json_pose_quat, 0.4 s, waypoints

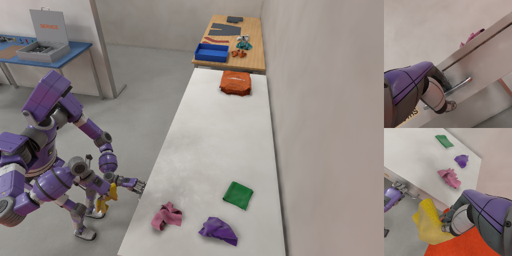R 494 -222 977, -26 1 -97, 96 -5 -26, 0, tips 14 36 125, 21 49 125, 8 52 126, -13 47 122. L 589 -21 718, 71 0 -71, -71 0 -71, 30, tips 15 -24 124, 21 -69 125, 4 -69 126, -12 -70 122. Base. Camera 1027 -752 1956, -13 74 -66, 98 19 2
{"right": {"position": [0.494, -0.222, 0.977], "rotation": [0.095, -0.718, -0.684, 0.091], "gripper": 0.000, "thumb": [0.014, 0.036, 0.125], "index": [0.021, 0.049, 0.125], "middle": [0.008, 0.052, 0.126], "ring": [-0.013, 0.047, 0.122]}, "left": {"position": [0.589, -0.021, 0.718], "rotation": [0.270, -0.652, 0.654, -0.271], "gripper": 0.030, "thumb": [0.015, -0.024, 0.124], "index": [0.021, -0.069, 0.125], "middle": [0.004, -0.069, 0.126], "ring": [-0.012, -0.070, 0.122]}, "base": [0.000, 0.000, 0.000]}

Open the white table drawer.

{"right": {"thumb": [0.020, 0.074, 0.105], "index": [0.019, 0.027, 0.114], "middle": [0.005, 0.038, 0.119], "ring": [-0.013, 0.048, 0.122]}, "left": {"position": [0.592, -0.021, 0.715], "gripper": 0.029, "thumb": [0.015, -0.027, 0.124], "index": [0.021, -0.066, 0.125], "middle": [0.004, -0.066, 0.126], "ring": [-0.012, -0.067, 0.122]}}
